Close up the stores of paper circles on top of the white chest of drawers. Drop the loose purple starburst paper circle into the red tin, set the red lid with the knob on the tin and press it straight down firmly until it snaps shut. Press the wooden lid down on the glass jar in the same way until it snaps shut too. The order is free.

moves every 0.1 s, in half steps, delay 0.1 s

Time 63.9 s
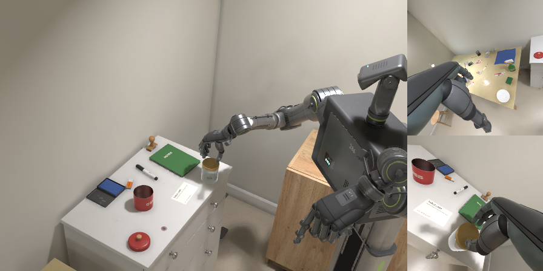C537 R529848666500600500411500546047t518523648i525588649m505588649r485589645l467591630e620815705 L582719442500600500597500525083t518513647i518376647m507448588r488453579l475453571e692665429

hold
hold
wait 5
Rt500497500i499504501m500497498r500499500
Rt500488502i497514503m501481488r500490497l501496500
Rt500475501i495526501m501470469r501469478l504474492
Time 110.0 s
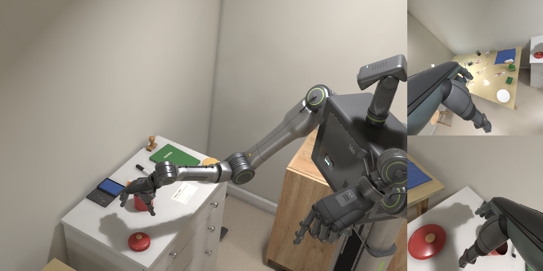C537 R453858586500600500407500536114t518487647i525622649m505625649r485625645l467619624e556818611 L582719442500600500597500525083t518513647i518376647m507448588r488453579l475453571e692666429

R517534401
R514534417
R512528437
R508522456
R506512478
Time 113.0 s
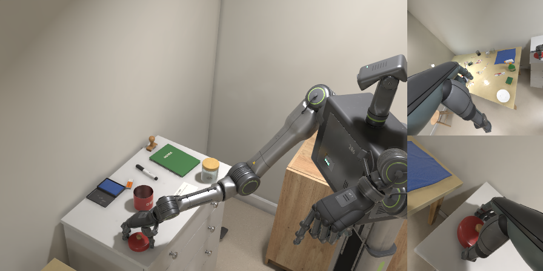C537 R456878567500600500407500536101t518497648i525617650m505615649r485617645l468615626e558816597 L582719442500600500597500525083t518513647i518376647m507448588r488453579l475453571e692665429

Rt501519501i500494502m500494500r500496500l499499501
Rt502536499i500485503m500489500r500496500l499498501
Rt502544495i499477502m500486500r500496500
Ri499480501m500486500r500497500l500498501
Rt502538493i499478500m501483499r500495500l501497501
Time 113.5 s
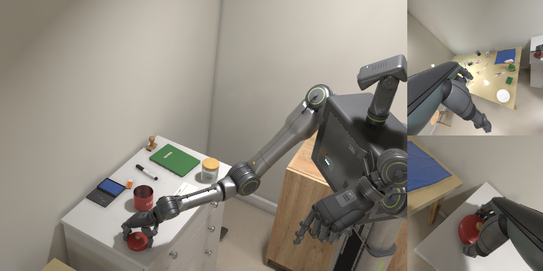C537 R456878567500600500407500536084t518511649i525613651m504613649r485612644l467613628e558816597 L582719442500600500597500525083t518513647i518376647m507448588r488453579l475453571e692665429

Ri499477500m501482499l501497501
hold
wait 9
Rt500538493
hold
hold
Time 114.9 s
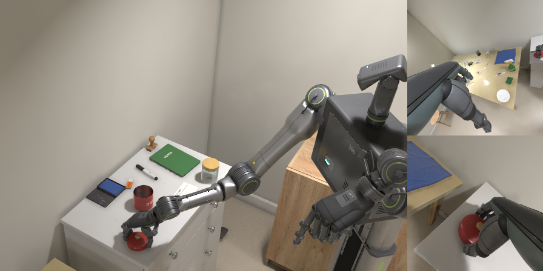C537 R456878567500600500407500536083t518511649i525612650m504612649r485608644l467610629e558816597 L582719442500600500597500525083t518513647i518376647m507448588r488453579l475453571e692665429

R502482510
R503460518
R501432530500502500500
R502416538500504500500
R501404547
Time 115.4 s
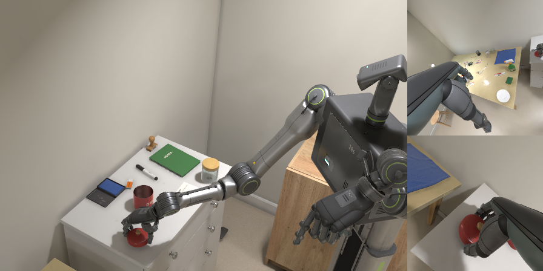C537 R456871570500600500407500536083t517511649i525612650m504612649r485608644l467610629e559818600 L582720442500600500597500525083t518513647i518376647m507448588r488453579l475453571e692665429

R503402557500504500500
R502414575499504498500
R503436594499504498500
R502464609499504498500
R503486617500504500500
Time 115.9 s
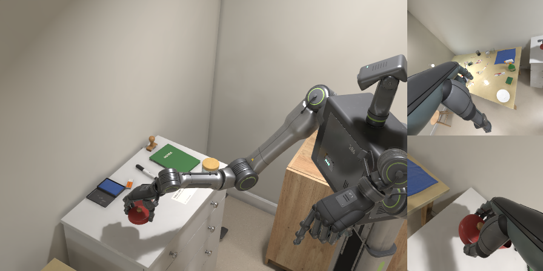C537 R456853585500600500408500539083t517511649i525612650m504612649r485608644l468610629e558820612 L582720442500600500597500525083t518513647i518376647m507448588r488453579l475453571e692665429

R502498620500504500500t503538493
R504504619500504500500
R504504608500504500500
R504504597500504500500
R503504578
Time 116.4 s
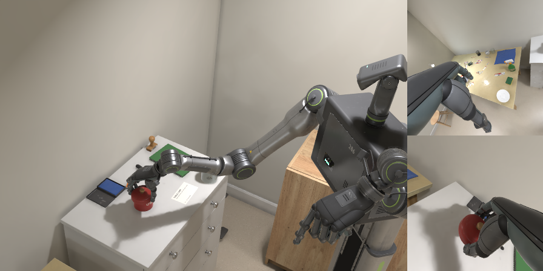C537 R457853610500600500409500542083t518511649i525612650m504612649r485608644l468610629e559822631 L582719442500600500597500525083t518513647i518376647m507448588r488453579l475453571e692666429

R502502559502502499500
R501500536
R502498516500502500500
hold
hold
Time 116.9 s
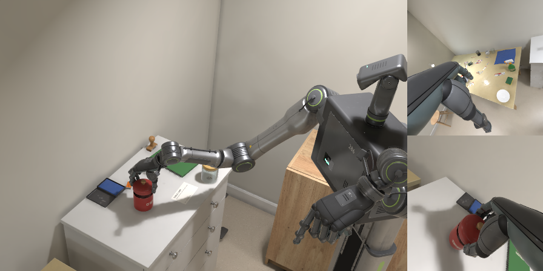C537 R457854620500600500410500543083t518511649i525612650m504612649r485608644l468610629e559822637 L582719442500600500597500525083t518513647i518376647m507448588r488453579l475453571e692666429

hold
hold
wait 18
R501508502
R501516502
R503522501
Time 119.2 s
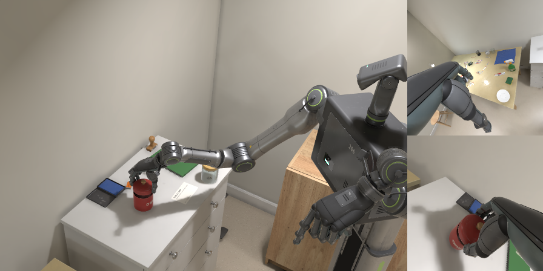C537 R457854620500600500410500544083t518511649i525612650m504612649r485608644l468610629e560822637 L582719442500600500597500525083t518513647i518376647m507448588r488453579l475453571e692666429

R503518501
R503516501
R501514502
R501514502
R501514502
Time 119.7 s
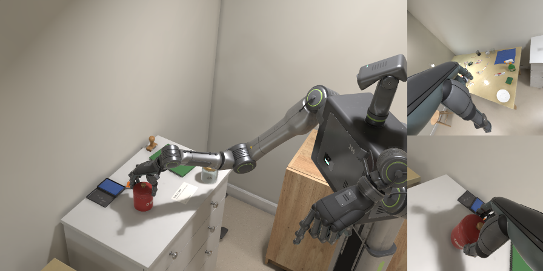C537 R457859620500600500410500543083t518511649i525612650m504612649r485608644l468610629e561823637 L582719442500600500597500525083t518513647i518376647m507448588r488453579l475453571e692666429

R503514501
R503512501
R503508501
hold
hold
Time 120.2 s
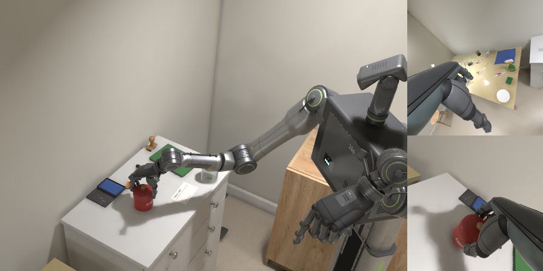C537 R457862620500600500410500543083t518511649i525612650m504612649r485608644l468610629e561824636 L582719442500600500597500525083t518513647i518376647m507448588r488453579l475453571e692666429

hold
hold
R501500504
hold
hold
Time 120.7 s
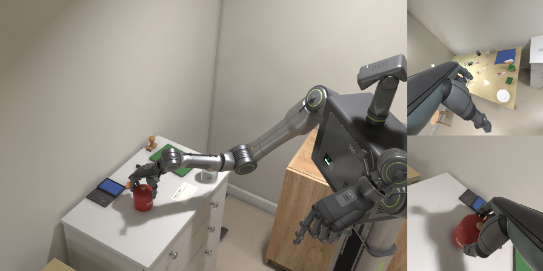C537 R457862620500600500410500544083t518511649i525612650m504612649r485608644l468610629e561824636 L582719442500600500597500525083t518513647i518376647m507448588r488453579l475453571e692666429

hold
R501504502
R501508502
R502510499
R503512501
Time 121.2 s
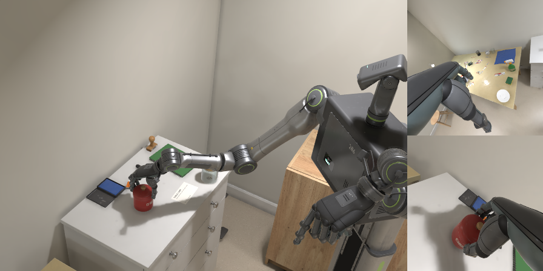C537 R457862620500600500410500544083t518511649i525612650m504612649r485608644l468610629e561824636 L582719442500600500597500525083t518513647i518376647m507448588r488453579l475453571e692665429

R503516501
R503518501
R503518501
hold
R503512501
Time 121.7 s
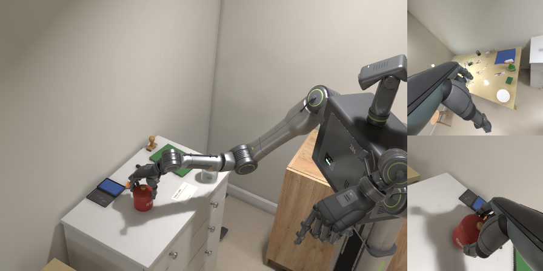C537 R457862620499600500410499544083t518511648i525612650m504612648r485608644l468610629e561824636 L583719442500600500597500525083t518513647i518376647m507448588r488453579l475453571e692665429

R503508503
R503502503
R503498501t501529497i499483501m501487500
Rt500510500i500494501m501496500
Rt500499500i500501500m500501500
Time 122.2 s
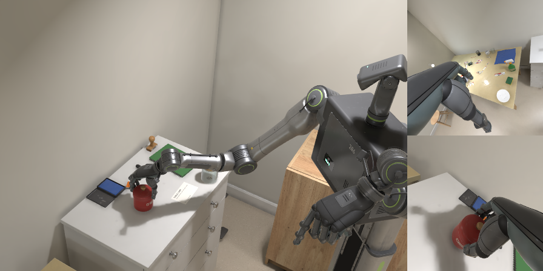C537 R456862620500600500410500544084t518510649i525612650m504612649r485608644l468610629e561824636 L582720442500600500597500525083t518513647i518376647m507448588r488453579l475453571e692665429

Rr500501500l500501500
Ri500501500m500501500r500502500l500502499
Rt501500500i500501500
Rt500498500i500503500m500503500r500504500l500503499
Rt500492499i500504500m500506500r500506500l499508497
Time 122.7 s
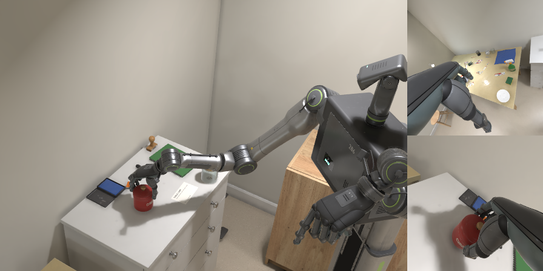C537 R457862619500600500410500544089t518508648i525615650m504615648r485610645l468609629e561824636 L582719442500600500597500525083t518513647i518376647m507448588r488453579l475453571e692666429

Rt500490500i500505500m500506501r500505500
Rt500491499i500505499m500502500r500502500l499504498
R501496504t500496500i500502499m501499500
R501484504m501497500l500499500
R501472504i500499500m500497500
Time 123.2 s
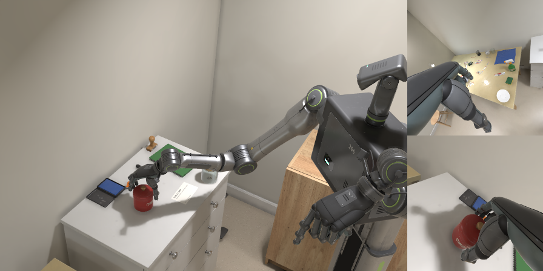C537 R457862620500600500410500544104t518498648i525621649m505618649r485614645l467615626e561824636 L582719442500600500597500525083t518513647i518376647m507448588r488453579l475453571e692666429

R503464501i500498500m500497500
R503464501m500497500
R503474501i500497500m500497500
Ri500498500
R501496502i500498500
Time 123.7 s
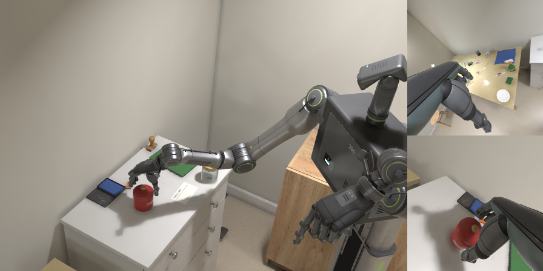C537 R457856620500600500410500544100t518498648i525617649m505614649r485614645l467615626e560822637 L582719442500600500597500525083t518513647i518376647m507448588r488453579l475453571e692666429

Rt500502500i500498500m500498500r500498500l500488504
Rt500506500i500495500m500495500r500494500l500485504
Rt500509500i500492500m500492500r500491500l500487503
Rt500510500i500490500m500490500r500490500l500493500
Rt500511500i500490500m500489500r500490500l500495500
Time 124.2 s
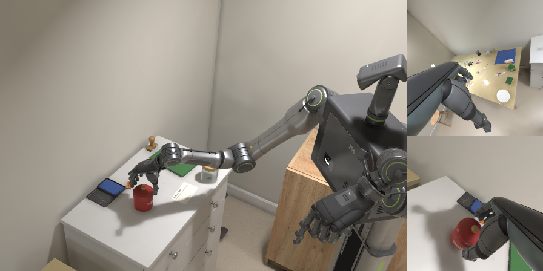C537 R457856620500600500410500544083t518506648i525608649m505606649r485605645l467599630e560822637 L582719442500600500597500525083t518513647i518376647m507448588r488453579l475453571e692666429

Rt500511500i500490500m500489500r500489500l500495500
Rt500511500i500489500m500489500r500490500
Rt500503500i500489500m500495500r500495500
Rt500502500i500495500m500496500r500496500
Rt500499500i501500500m500500501r500498500
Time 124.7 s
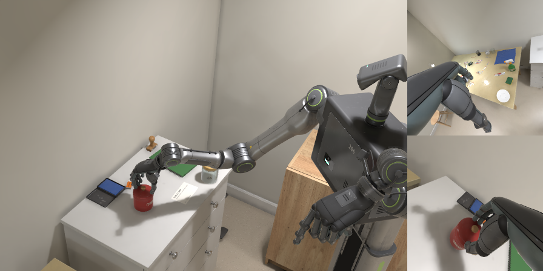C537 R457856620500600500410500544057t518517648i525592649m505593649r485593645l467594630e560822637 L582719442500600500597500525083t518513647i518376647m507448588r488453579l475453571e692666429

Rt500509499i500497500m500497500
Rt500501500i500498500m500499500
Rt500503500m500498500
Rt500498500m500501500
Rt500499500
R503504501m500501500
R503512501
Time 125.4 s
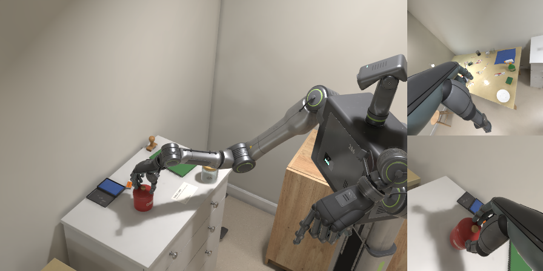C537 R457856620500600500410500544053t518521648i525591649m505592649r485592645l467594630e560822637 L582719442500600500597500525083t518513647i518376647m507448588r488453579l475453571e692666429

R503518501
R503522501
R503528501m500500501
R503532501
R504538500
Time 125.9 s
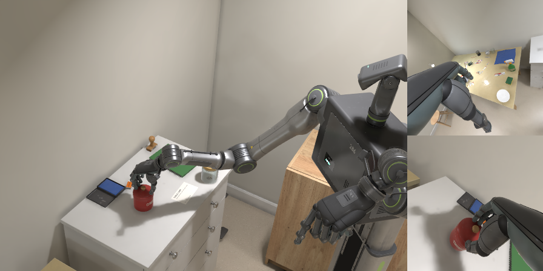C537 R456857620498600501410498544052t518520648i525591649m505590647r485592645l467594630e560823636 L583719442500600500597500525083t518513647i518376647m507448588r488453579l475453571e692665429

R507542502m500502503
R509542501m500503505
R509540501
Rm501504506
Rm501505506
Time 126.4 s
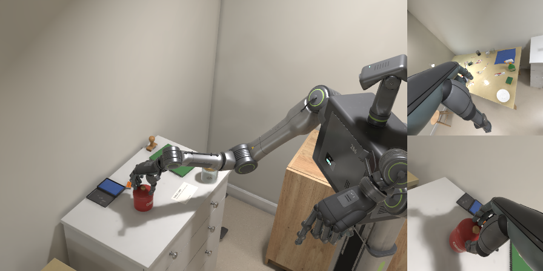C537 R456857620496600502410495543052t518520648i525591649m504588646r485592645l467594630e561823636 L583719442500600500597500525083t518513647i518376647m507448588r488453579l475453571e691665429

Rm501506507
Rm501507507
Rm501508508
Rt500501500m501510507
Rm501511507
hold
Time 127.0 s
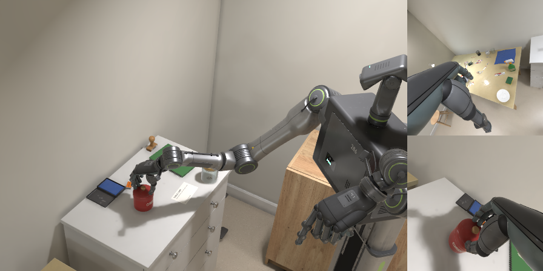C537 R456857620495600503410495544052t518520648i525591649m505588647r485592645l467594630e561823636 L583719442500600500597500525083t518513647i518376647m507448588r488453579l475453571e691665429

R508542499m500512507
R508536499
R508530499m500513507
R507526502
R507524502m501513505
R505518502
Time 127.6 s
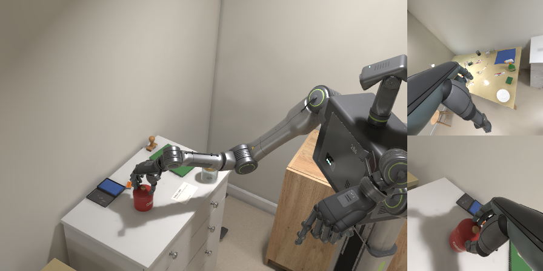C537 R456857620496600502410496544055t518520648i525591649m505596652r485592645l467594630e561823636 L583720442500600500597500525083t518513647i518376647m507448588r488453579l475453571e691664430

R507510502
R507502502m500501501
R507496502m500499501
R505488502m500497500
R503472503t500497500i500503500m500499499r500503500l500503500
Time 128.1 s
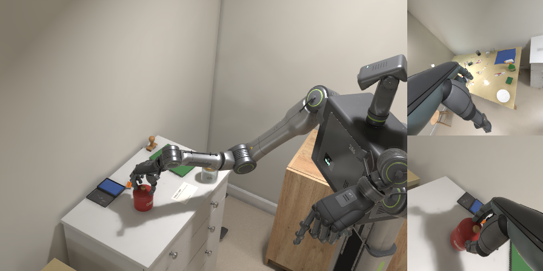C537 R456857619499600501410499544058t518520648i525591649m505601654r485592645l467594630e560823636 L582719442500600500597500525083t518513647i518376647m507448588r488453579l475453571e692665429

R503450503t500493500i500507500m500500497r500507500l501506500
R514430497t500490500i500510500m500503496r500510500l501507500
R533416485t500489500i500511500m500505497r500511500l501508500
R555412470t500489500i500511500m500508498r500511500l500508499
R576418457t500489500i500511500m500510500r500511500l500508498
